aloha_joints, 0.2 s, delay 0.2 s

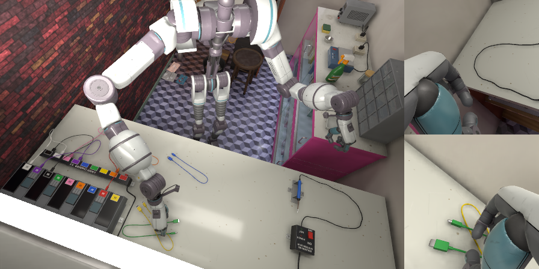R joints 84 56 -106 80 54 -36 65, 785 -431 35, 2 10 -99, 97 -25 -1, 9, tips 24 37 133, 26 79 135, 8 54 93. L joints 24 31 10 113 21 -97 18, 622 482 203, 0 1 -100, -94 -34 -1, 2, tips 24 -42 133, 27 -75 135, 9 -54 93. Torso joints 568. Base. Camera 930 -333 1102, -48 15 -86, 22 98 5
[0.417, 0.548, 0.182, 1.972, 0.358, -1.693, 0.313, 0.02, 0.024, -0.042, 0.133, 0.027, -0.075, 0.135, 0.009, -0.054, 0.093, 1.474, 0.969, -1.844, 1.395, 0.936, -0.625, 1.137, 0.08, 0.024, 0.037, 0.133, 0.026, 0.079, 0.135, 0.008, 0.054, 0.093, 0.568, 0.000, 0.000, 0.000]

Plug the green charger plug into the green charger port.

[0.417, 0.548, 0.182, 1.969, 0.358, -1.692, 0.313, 0.02, 0.024, -0.042, 0.133, 0.026, -0.075, 0.135, 0.009, -0.054, 0.093, 1.460, 0.948, -1.841, 1.383, 0.932, -0.612, 1.126, 0.08, 0.024, 0.037, 0.133, 0.026, 0.080, 0.135, 0.008, 0.054, 0.093, 0.568, 0.000, 0.000, 0.000]
